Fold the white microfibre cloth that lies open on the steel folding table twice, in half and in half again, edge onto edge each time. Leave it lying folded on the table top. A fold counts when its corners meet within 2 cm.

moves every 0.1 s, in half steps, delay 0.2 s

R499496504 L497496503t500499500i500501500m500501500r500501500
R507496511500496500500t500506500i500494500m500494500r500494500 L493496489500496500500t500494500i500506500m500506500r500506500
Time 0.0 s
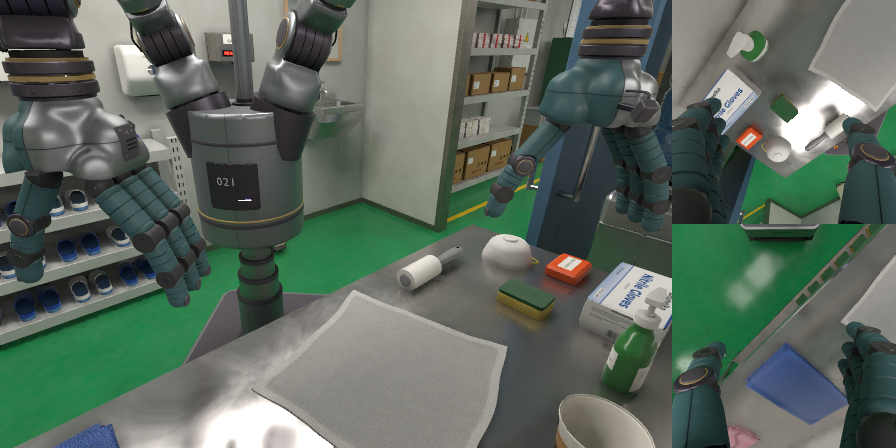C525 R420573366500600500600500492202t500381732i537616735m500616735r463616735e383428455 L600562402500600500400500508202t500620732i537383734m500383734r463383734e542418480

R520496526500490500500t500511500i500489500m500489500r500489500 L486494467500490500500t500488500i500512500m500512500r500512500
R542496543500480500500t500511500i500489500m500489500r500489500 L474494442500480500500t500489500i500512500m500512500r500512500
R561496556500472500500t500509499i500489499m500489499r500489499 L461496420501472498500t500490500i500511500m500511500r500511500
R576496561500468500500t500507499i500489499m500489499r500489499 L451498410501468498500t500493500i500511500m500511500r500511500
R587496561500466500500t500506500i500489500m500489500r500489500 L444498408499468497500t500494500i500511500m500511500r500511500
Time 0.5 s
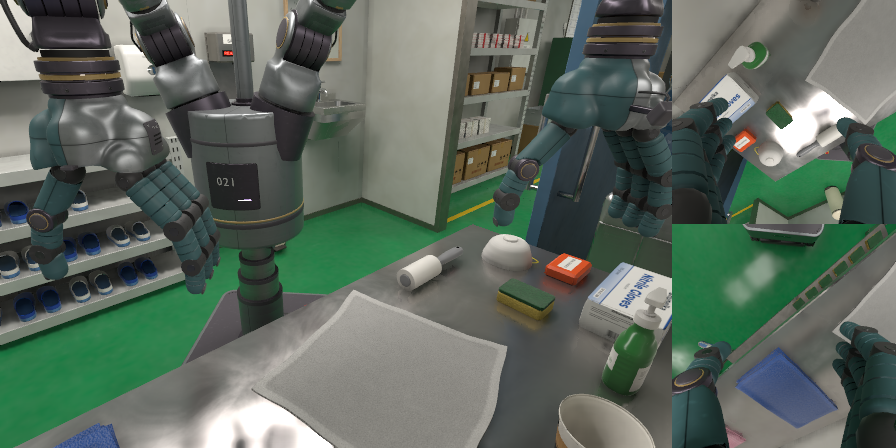C525 R429573374500600500600500506182t500393732i537603735m500603735r463603735e385424457 L595561390500600500400500493181t500607732i537397735m500397735r463397735e539423472

R591496554500464500500t500507500i500488500m500488500r500488500 L439498415499466497500t500494500i500511500m500511500r500511500
R597496550500462500500t500508500i500487500m500487500r500487500 L433496421498464499500t500493500i500511500m500511500r500511500
R598496539502464501500t500508500i500488500m500488500r500488500 L430496428496466499500t500492499i500511500m500511500r500511500
R604496531503464499500t500509500i500488500m500488500r500488500 L429496436497466497500t500491499i500511500m500511500r500511500
R605498522501464498500t500509499i500488500m500488500r500488500 L428496447499464497500t500491499i500512500m500512500r500512500
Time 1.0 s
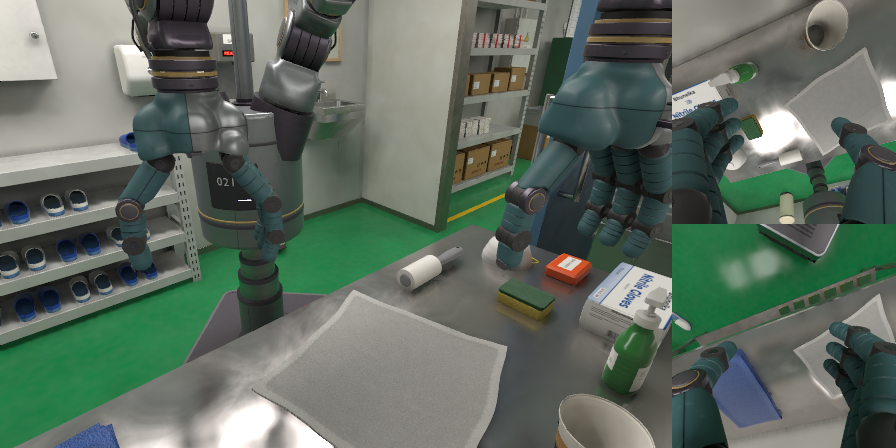C525 R452573387499600499593501537155t500402732i537586734m500586734r463586734e393422460 L581562368499600501407500462157t500598733i537413735m500413735r463413735e531431459

R604500512501464498500t500510499i500488500m500488500r500488500 L426496457498464499500t500491500i500512500m500512500r500512500
R605504503499462497500t500511500i500488500m500488500r500488500 L427508466498466499500t500490500i500512500m500512500r500512500
R603514496499464497500t500511500i500488500m500488500r500488500 L431524473498466499500t500489500i500512500m500512500r500512500
R597530490499466497500t500511500i500488500m500488500r500488500 L432548482498466499500t500489500i500512500m500512500r500512500
R588546480499468497500t500512500i500488500m500488500r500488500 L440568489498470499500t500489500i500512500m500512500r500512500
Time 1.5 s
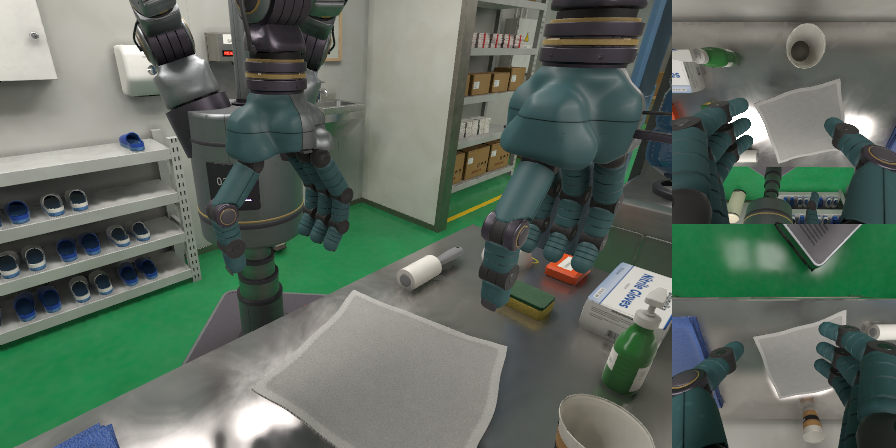C525 R484574389499600501572501570121t500417732i537566734m500566734r463566734e412434456 L559565354500600501429501430123t500584732i537432735m500432735r463432735e516435449

R568554482498476495500t500512500i500488500m500488500r500488500 L453584496500478500500t500489500i500512500m500512500r500512500
R543556488498486495500t500511500i500488500m500488500r500488500 L470586500500486500500t500489500i500512500m500512500r500512500
R519546494495492496500t500512500i500488500m500488500r500488500 L482572502497492501500t500488500i500512500m500512500r500512500
R504532499495498496500t500512500i500488500m500488500r500488500 L492552506t500488500i500512500m500512500r500512500
R497516503t500512500i500489500m500489500r500489500 L498526506t500488500i500512500m500512500r500512500
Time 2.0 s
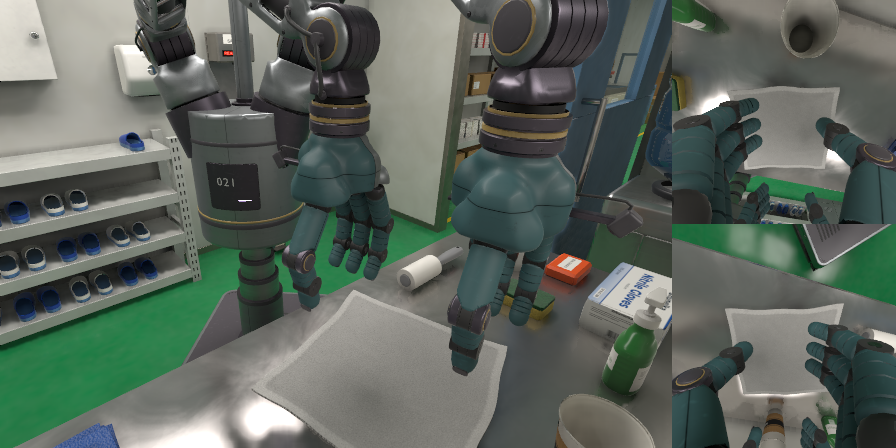C525 R501589385498600501556500583087t500433732i537549735m500549735r463549735e425453451 L549587352500600501444501417090t500568732i537450735m500450735r463450735e510444442

Rt500512500i500495500m500495500r500495500 L499506504t500488500i500505500m500505500r500505500
R496498501t500512500i500496500m500496500r500496500 Lt500488500i500505500m500505500r500505500
Rt500512500 Lt500488500
Rt500512500 Lt500488500
Rt500503500i500498500m500498500r500498500 Lt500499500
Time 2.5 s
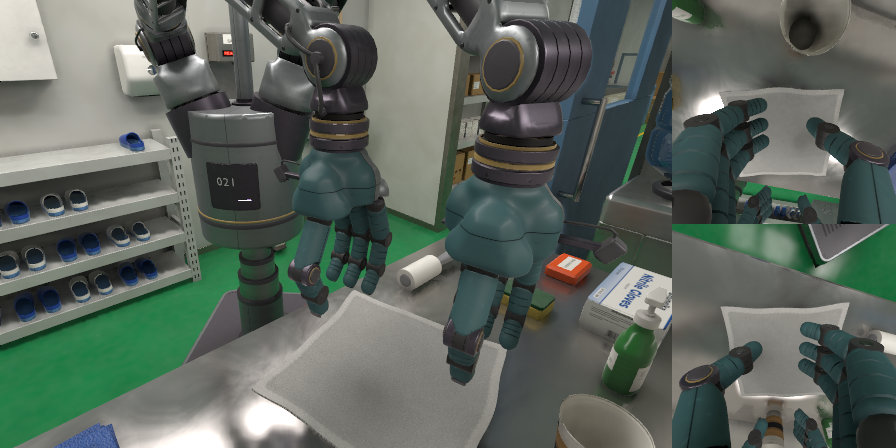C525 R500591385500600500556500583060t500450732i537538734m500538734r463538734e425453450 L549591352500600500444500417062t500551732i537461735m500461735r463461735e511446441

R497494503t500509498i500494499m500494499r500494499 L499494504t500494498i500504499m500504499r500504499
R496492505t500504500i500501500m500501500r500501500 L498490506t500497500i500501500m500501500r500501500
R496492505t500507498i500498499m500498499r500498499 Lt500495500i500499500m500499500r500499500
Rt500501501i500503501m500503501r500503501 Li500498500m500498500r500498500
Lt500496499i500501499m500501499r500501499
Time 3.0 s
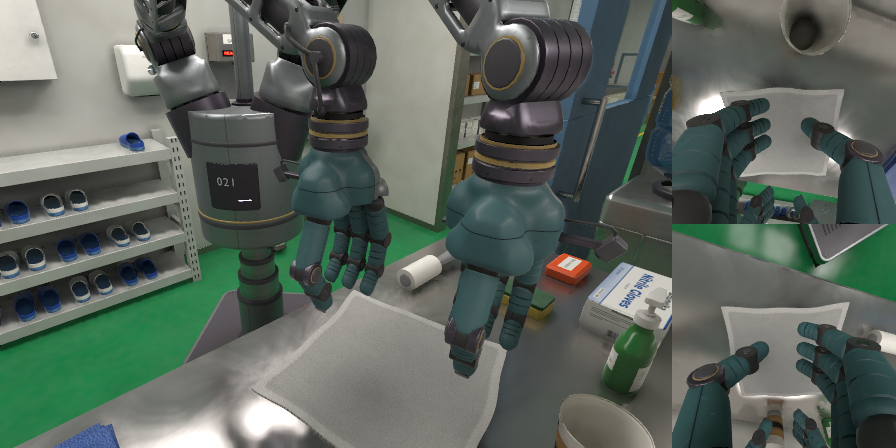C525 R500591385500600500556500583048t500459731i537536734m500536734r463536734e424452450 L549591353500600500444500417052t500544731i537464734m500464734r463464734e511445441

L497496501t500500501i500499500m500499500r500499500
Ri500501500m500501500r500501500 Lt500498500i500501500m500501500r500501500
R498508506 L501508504t500494499i500503500m500503500r500503500
R495526509 L504526508t500499500i500499500m500499500r500499500
R493550513500498500500 L506550508500498500500e516544485
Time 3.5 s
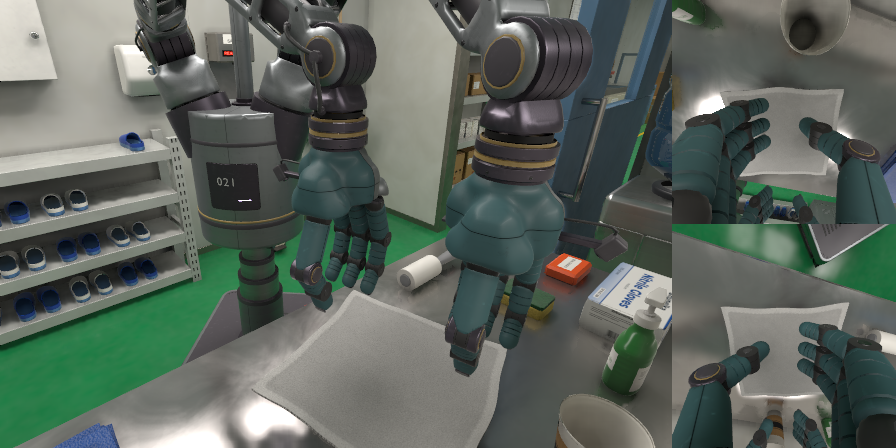C525 R500591386500600500556500583050t500460732i537538735m500538735r463538735e424453450 L549591353500600500444500417048t500540732i537463734m500463734r463463734e511446441

R493564513 L507564509
R495568513 L506568508i500499500
R495564509498498499500 L504564506
R495550507 L500550506
R497534503 L499534504
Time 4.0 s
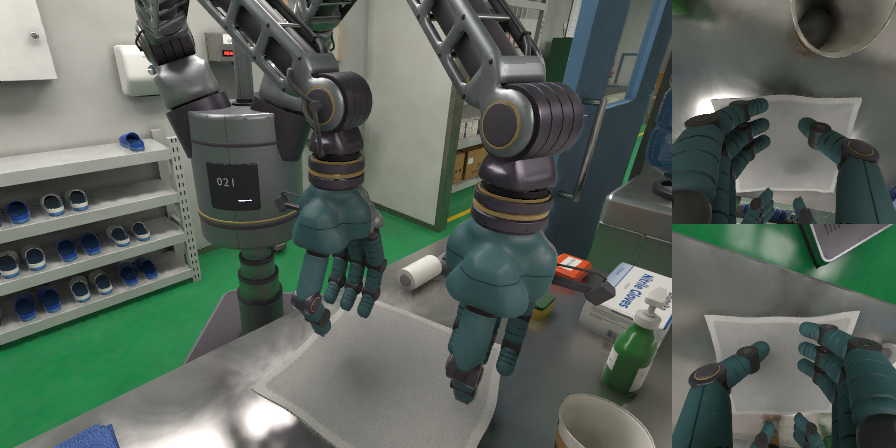C525 R499609388499600500555500584050t500460732i537538735m500538735r463538735e427461448 L551609354499600501445500417050t500540732i537462734m500462734r463462734e514456437

R497516503 L497514503
hold
hold
L499494502
hold
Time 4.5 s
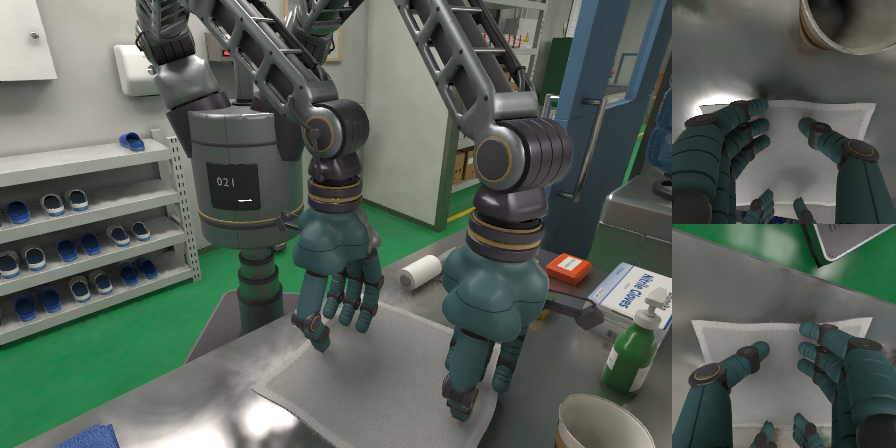C525 R499614388500600500555500584050t500460732i537538735m500538735r463538735e427464447 L551614354500600500445500417050t500540732i537462734m500462734r463462734e514459436

R499500502 L499500502
R499502502 L497502503
R497504503 L497502503
R497504503 L497502501
R499504504 L499502502
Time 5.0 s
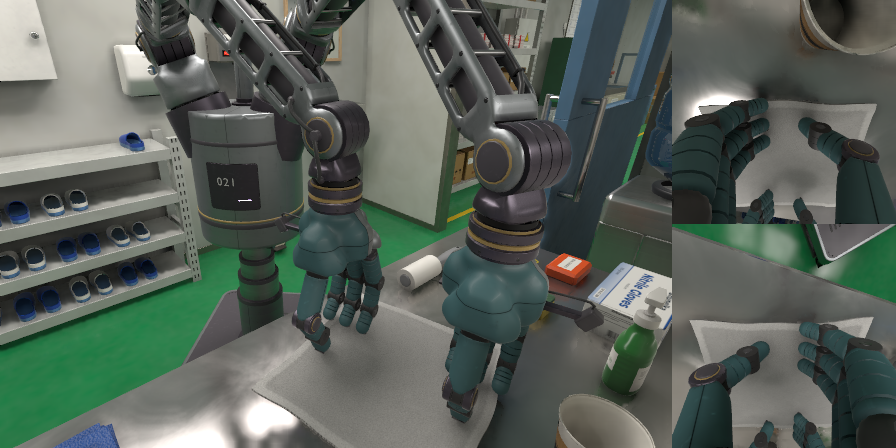C525 R499615388500600500555500584050t500460732i537538735m500538735r463538735e428465447 L551615354500600500445500417050t500540732i537462734m500462734r463462734e514460436

R499504502 L499504504
R497506501 L499504504
R497506503 L499504504
hold
R497506503 Li500500501m500500501r500500501
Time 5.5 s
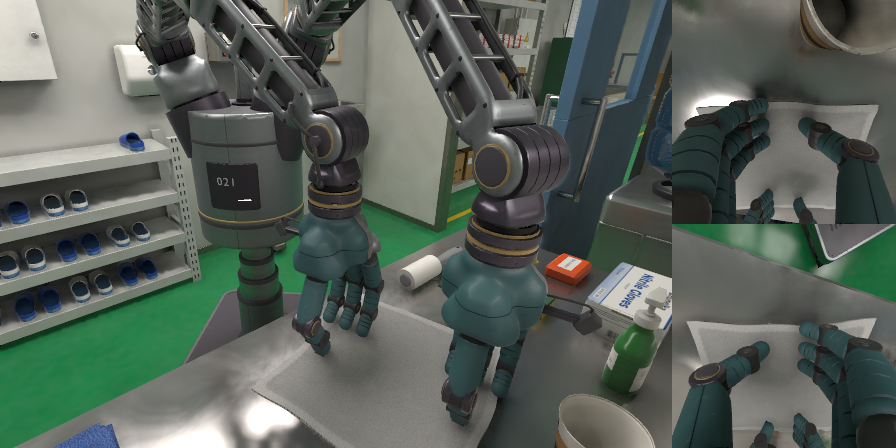C525 R499617388500600500555500584050t500460732i537538734m500538735r463538735e428466447 L551617354500600500445500417050t500540732i537462734m500462734r463462734e514461436

hold
Rt500499500
Rt500501500i500499500m500499500r500499500 Li500501500m500501500r500501500
Ri500500501
Rt500506498i500497499m500497499r500497499 Lt500494499i500503499m500503499r500503499
R497504503t500511497i500495499m500495499r500495499 L497504503500498500500t500489498i500506499m500506499r500506499
Rt500514496i500493498m500493498r500493498 L497502503t500487496i500507498m500507498r500507498
L499502504t500489497i500506499m500506499r500507499
R497504503t500508498i500495499m500495499r500495499 Lt500492498i500505499m500506499r500506499
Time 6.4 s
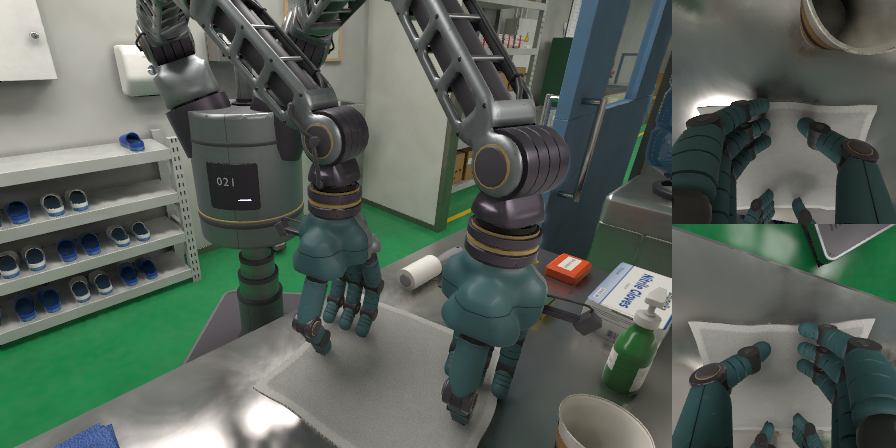C525 R499617388500600500555500584040t500466730i537534733m500534734r463535734e428467447 L551617354500600500445500416040t500534731i537466734m500466734r463466734e514461436

Rt500505499i500496500m500496500r500496500 Lt500494499i500504500
L497502501i500504500m500504500r500504500
Rt500504500i500497501m500497501r500497501 Lt500496500i500504500m500503500r500503500
R497504501i500497500m500497500r500497500 Lt500497500m500503500r500503500
Rt500503500i500497500m500497500r500497500 L497502503t500497500i500503500m500503500r500503500
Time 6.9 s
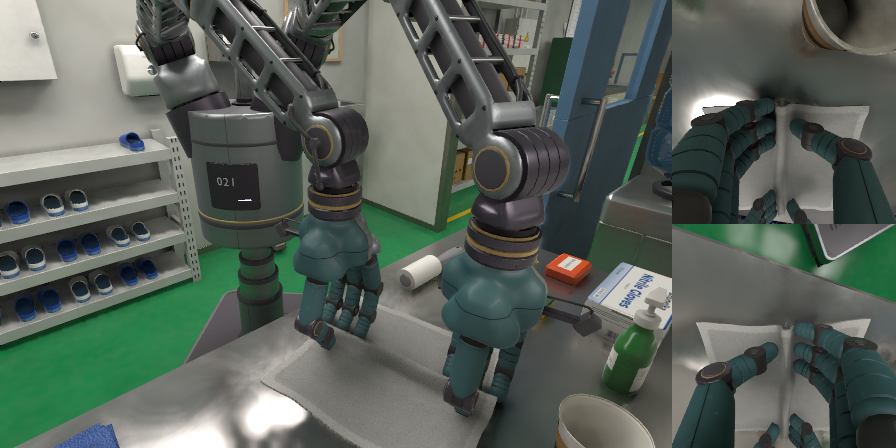C525 R499618388500600500555500584024t500476728i537528732m500528732r463528732e428467447 L551617354500600500445500416023t500524728i537473732m500473732r463473732e514462436

Rt500504500i500497500m500497500r500497500 Lt500497499i500503500m500503500r500503500
Rm500497500r500497500 L497504503t500497499r500503500
R495504502i500497500m500497500r500497500 Lt500497500i500502501m500502501
Rt500503499m500497500r500497500 Lr500502500
Ri500497500r500497500 Lt500498500i500502500m500502500
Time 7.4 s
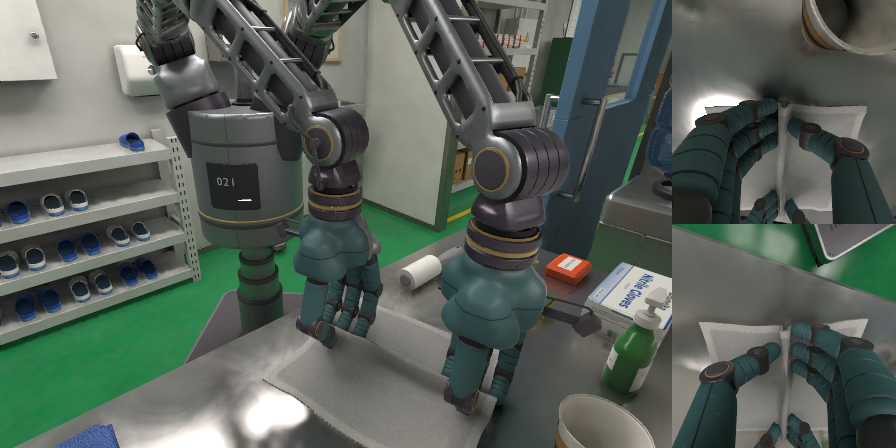C525 R500618388500600500555500584014t500481728i537523732m500523732r463523732e428467446 L551617354500600500445500416014t500520727i537478732m500478732r463478732e514462435

Rt500503500m500498501 Lt500497500i500502500m500502500r500503500
R497506501 Li500502500m500502500
Rt500502500i500499501m500499501r500499501 Lm500502500
R497504503t500503500i500498501m500498501r500498501 Lt500498500i500502501m500502501r500502501
Lt500498500
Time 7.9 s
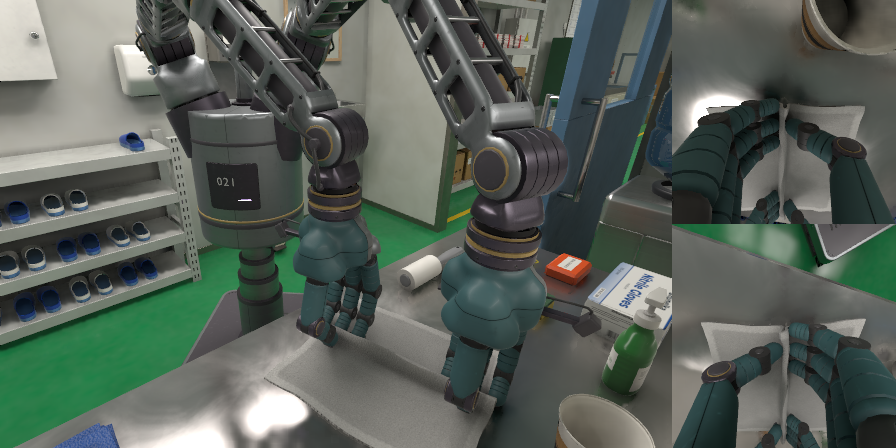C525 R500618388500600500555500584007t500484728i537519731m500519732r463520732e428467446 L551617354500600500445500416007t500516727i537481732m500481732r463481732e514462435

Ri500498500m500498500r500498500 Lm500502500r500502500
Rt500504499i500498500m500497500r500498500 Lt500497500i500502500m500503500r500502500
Ri500498500r500498500 Lr500502500
Lm500503500
Rt500502500i500500501m500498500 Le513518498
Rt500501500r500500501 Lt500499501i500500501e524514504
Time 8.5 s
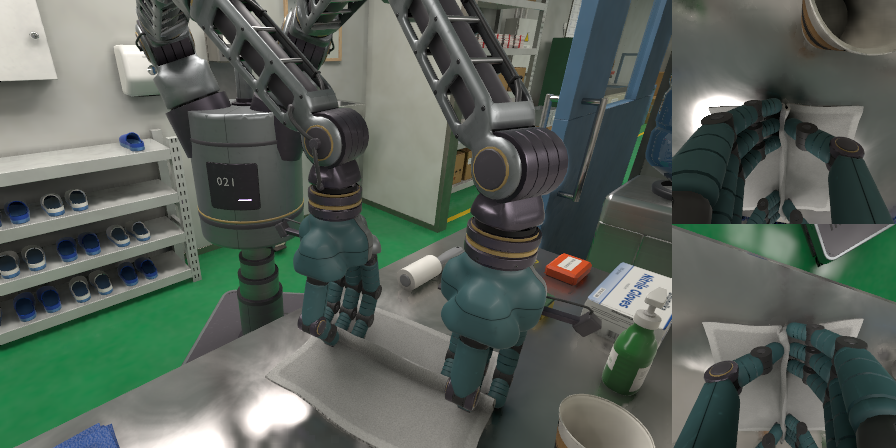C525 R500618388500600500555500584004t500485728i537516732m500518733r463516732e428467447 L551617354500600500445500416005t500515728i537484732m500482733r463484732e514462435

Ri500501501 Lt500500501r500500501e534516506
Rt500500501 Lm500502500e535516508
Lm500503500e535518508
R496500501 L497500503e533516508
R496486501m500498500 L496486505
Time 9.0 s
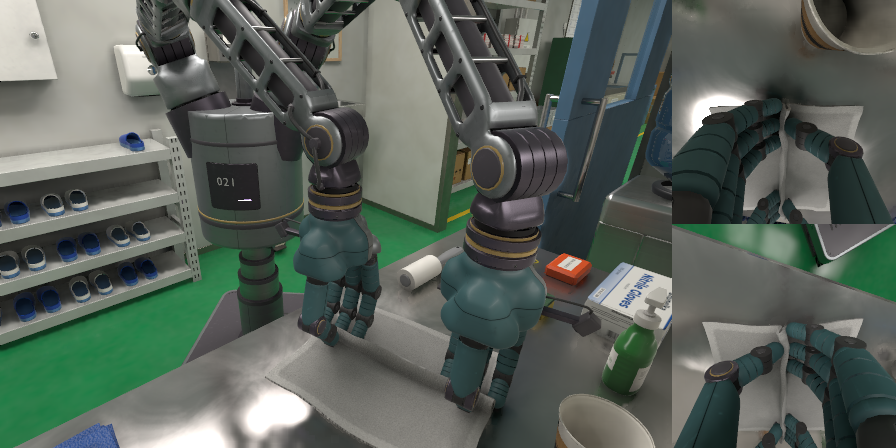C525 R500618388500600500555500584005t500485729i537516732m500518733r463516733e428467447 L551617354501600500445500416005t500515729i537485733m500482733r463484733e521462438

R501468504500504500500i500500501m500498500 L495468502499504502500r500501500
R507446511500508500500t500501500 L492446497500510500500
R517424523503518499500 L489424494503518497500i500501500
R533404537508532494500i500499500m500497500r500499500 L488402487508530494500
R551396548512542489500 L487396483512542489500
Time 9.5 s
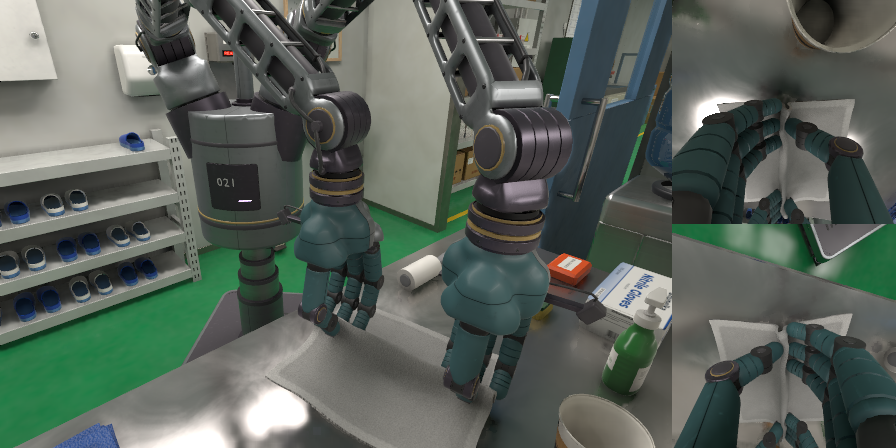C525 R502607390501600500561499579005t500484730i537516733m500518733r463516733e427459449 L550607353501600500439501421005t500515729i537484733m500482734r463485733e521455441

R567404549516548485500t500502500 L487404476514550484500
R581420546517554483500i500499500r500499500 L489420477516554480500
R595432538515556482500t500503499 L494432475514556479500
R608438526511556481500m500497499r500499500 L498440476512556479500
R612448513508554477500i500499500 L499448472508556477500
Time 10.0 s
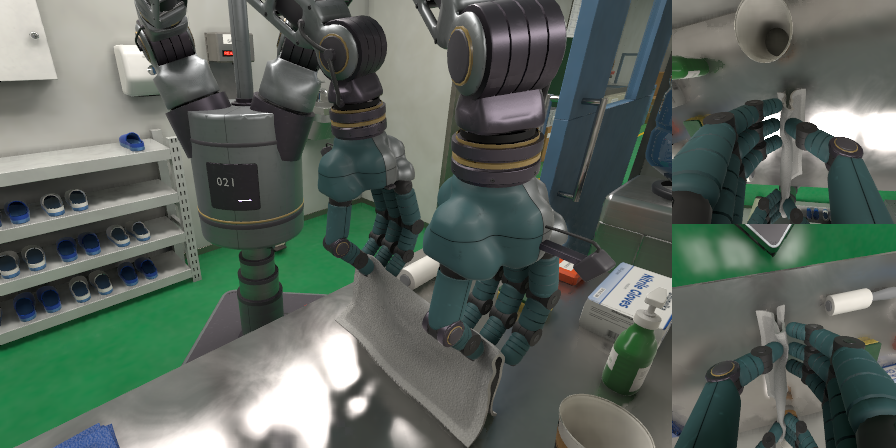C525 R522584402517598507589481542005t500485730i537515733m500518734r463515733e427446454 L548584347517598507411519458005t500515729i537485733m500482734r463485733e511449440

R617460495504554476500 L499458468504556478500
R619476475502554477500 L503474463503554480500e478500496
R612490466500550483500 L505490462502550484500e495508496
R588502461500540489500 L503504467499540491500e514514497
R551512471498526495500 L493510478499526497500e518516498
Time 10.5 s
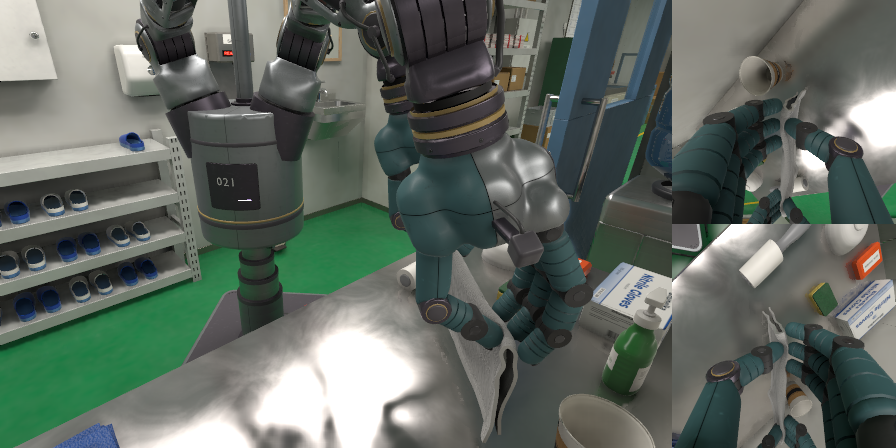C525 R554576398535594498593465493004t500485730i537514733m500518734r463515733e441449461 L550575337536593498407537508005t500515729i537485733m500482734r463485733e504445440

R503522491496512494500 L479516494498512499500e505516493
R464524506 L457522508e486510491
R436526513496500494500 L438526514497500497500e472508488
R424526516 L428526519
R417528519499500497500 L417526519499500497500
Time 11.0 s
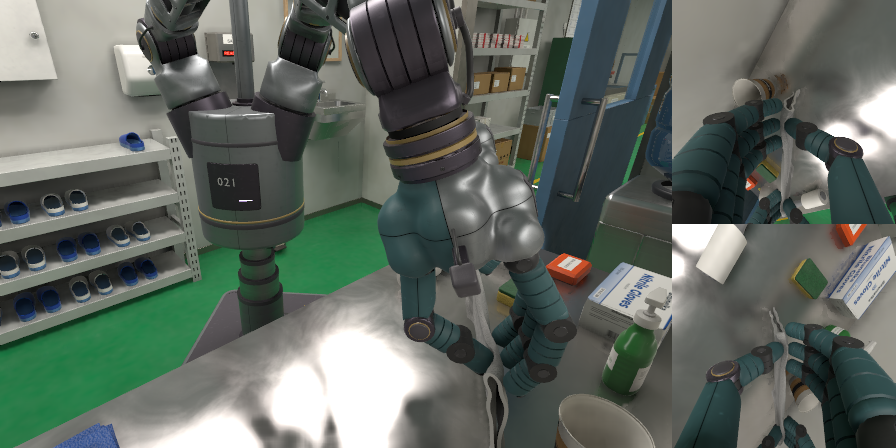C525 R554582395537592492591462482004t500485730i537514733m500518734r463515733e442449461 L542581335538592492410539519005t500515729i537485733m500482734r463485733e502445439

R409528518501500498500 L410526519
R404528519501498498500 L405526521501498498500
R403534521503498499500 L405532521
R405542521 L403540521501500498500
R410550519502500501500 L410550521
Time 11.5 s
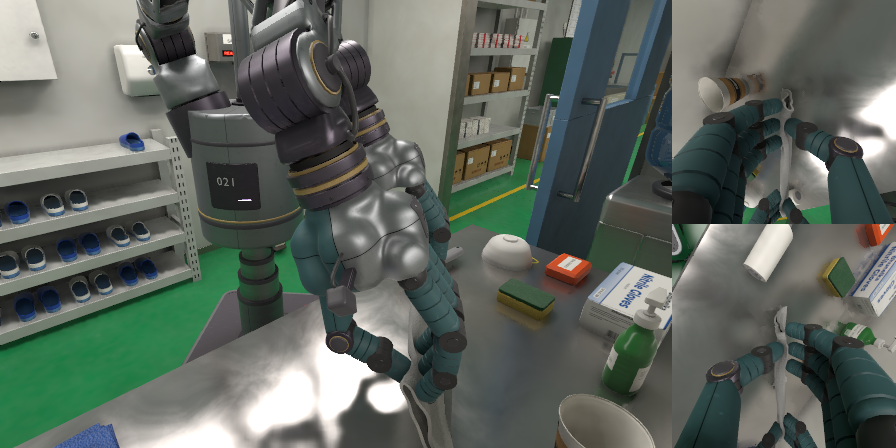C525 R530591400541591491589458483004t500485730i537514733m500518734r463515733e424440456 L518590340540591492410540517005t500515729i537485733m500482734r463485733e488444437

R417558517 L417558519501500498500e447542481
R424562517 L424562517e454546481
R431562516504498501500 L431560516498502499500e456548480
R438552514 L438550514498502499500e460542486
R445538512502500501500 L448538515e468536489
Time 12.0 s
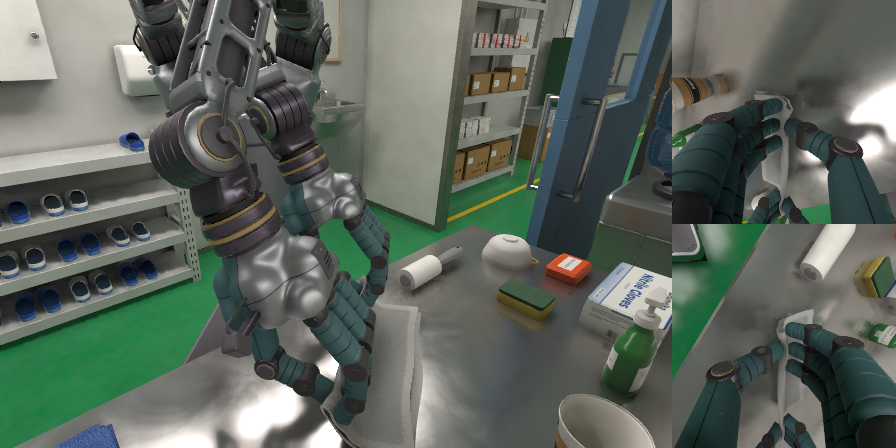C525 R508608404541591492589458483004t500485730i537514733m500518734r463515733e411443450 L496607344542591492411542518005t500515729i537485733m500482734r463485733e472453433

R461522509498500499500t500501499i500501500 L462520512t500500501i500499500r500499500e482526491
R483504507t500495501i500505501m500502500r500505501 L483502507t500505501i500495501m500498500r500495501
R497494503t500488502i500511501m500507500r500510501 L497494503t500512502i500490501m500493500r500490501
R501492503t500486502i500512501m500510500r500512501 Lt500514502i500489502m500491501r500489502
Li500492501m500492501r500492501
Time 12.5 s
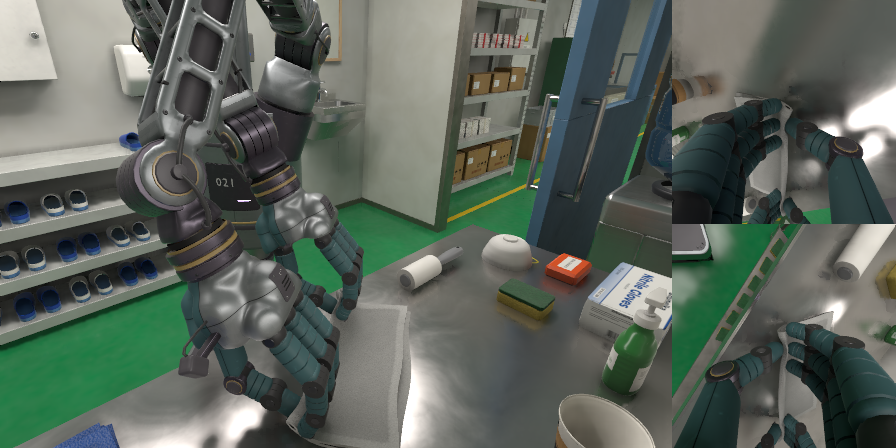C525 R500613406542590491589457483010t500481730i537519734m500519734r463519734e406446447 L488613346542590491412543518011t500520730i537481734m500480734r463481734e467456432

L497496501
R497496501 Lt500502500m500498500
hold
hold
R499472504t500495500i500505500m500505500r500505500 L499472504t500505500i500495500m500495500r500495500
R497446503t500489500i500511500m500510500r500511500 L501446503500498500500t500510500i500489500m500490500r500489500
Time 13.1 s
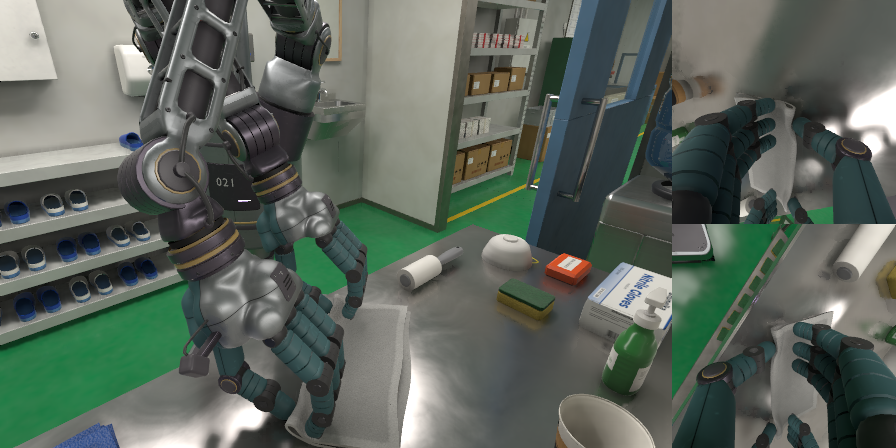C525 R500613406542591492589458483029t500470732i537527735m500528734r463527734e406445447 L488613346542591492411542518029t500530732i537473735m500473735r463473735e467456432

R494416500499492502500t500488500i500512500m500512500r500512500 L509416503501492503500t500512500i500488500m500488500r500488500
R486404497500482506500 L525404502502482505500
R479410488500468511500 L548410502503464510500
R475424480499454515500e462498493 L568426505506450513500
R473442473496448516500e474516484 L578446509505446515500
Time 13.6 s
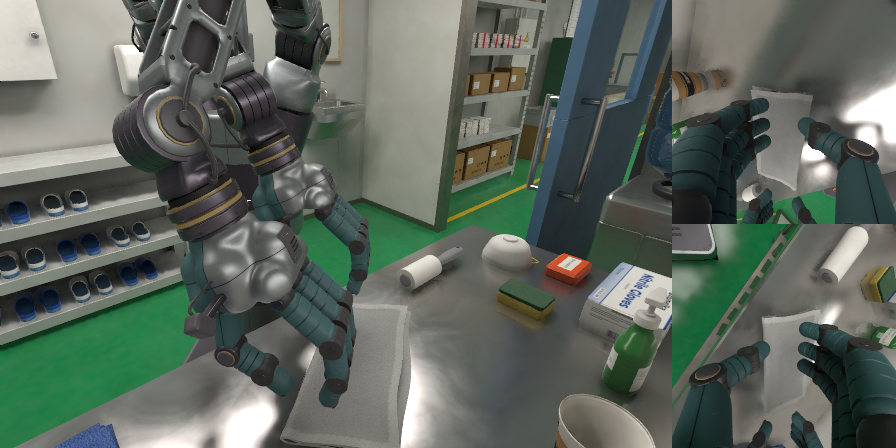C525 R498595406540592494591460492052t500459732i537539735m500539734r463539734e399434452 L492595346540592496409540509052t500541732i537461735m500461735r463461735e474445437

R475458470496446516500e486528480 L577458515503446516500
R477472469495446513500e499538478 L572470526501444515500
R483480464492448512500e510542478 L566478530498444516500
R488490462490448511500e520544480 L559488532497446516500
R495496460488448510500e528544480 L556494535495446513500
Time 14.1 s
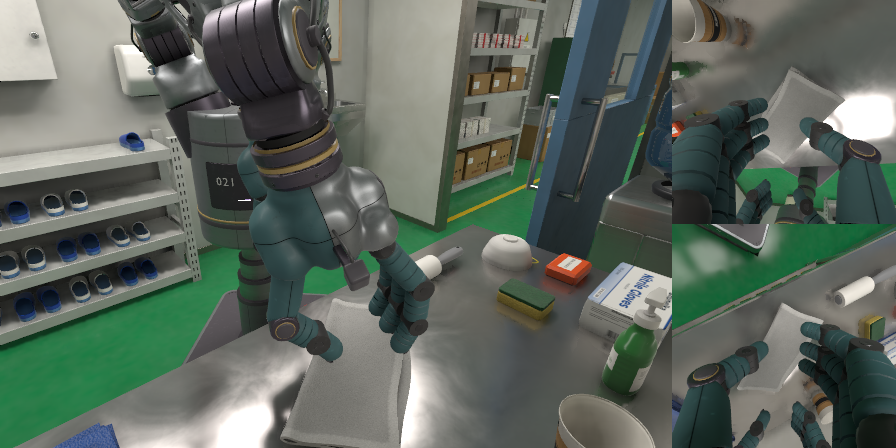C525 R492584399527596506590472535054t500458732i537540735m500540734r463540734e395437450 L510584350525596513410528467054t500542732i537461735m500460735r463461735e490445437

R500500460486448510500 L550496537495446513500
R504498459484450509500 L545496541493446513500
R508498458485450507500 L538494541492446512500
R512496460483450505500 L532492541490446511500e554476532
R515498463484452503500 L527494537490450509500
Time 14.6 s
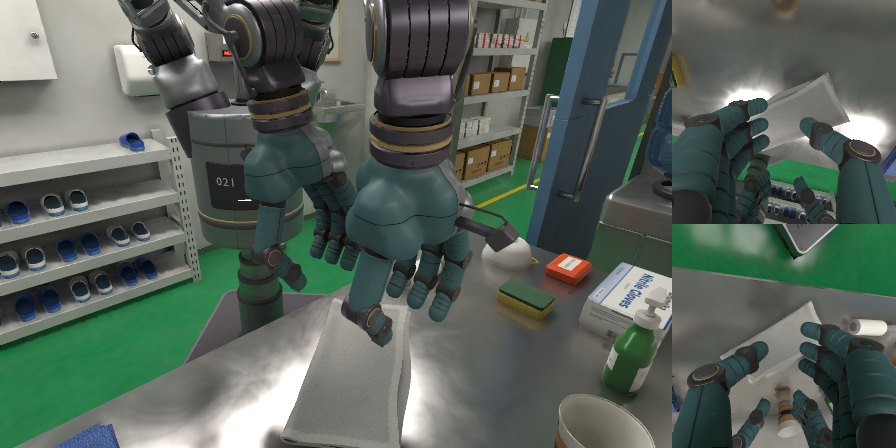C525 R491583386514599506559487580054t500458732i537540735m500540734r463540734e403448445 L525583360502599514440512421054t500542732i537460735m500460735r463460735e509438445

R517498466484456503500 L521494535491456507500
R514498473485466501500 L511494527492466506500
R510496484490476499500 L508494520494476504500
R506496496494488498500 L500494511499488502500
R501498498496498499500
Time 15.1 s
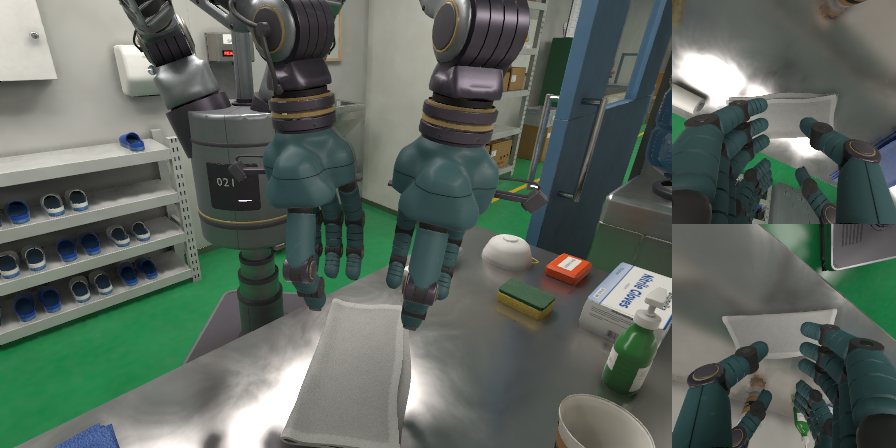C525 R495583377509600500524498597054t500458732i537540735m500540734r463540734e407454444 L531583368491600503475501403054t500542732i537460735m500460735r463460735e517430453

L497498501
hold
L499496504500500500500
hold
R496496505
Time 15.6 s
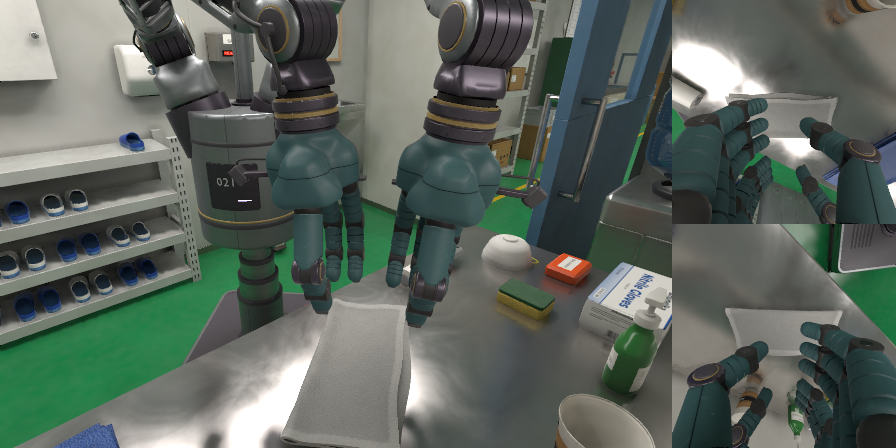C525 R496583376510599498519500598054t500458732i537540735m500540734r463540734e408454444 L531583369490599502480500402054t500542732i537460735m500460735r463460735e518429454

hold
hold
hold
R497520503 L485520505
R494548504 L473546510
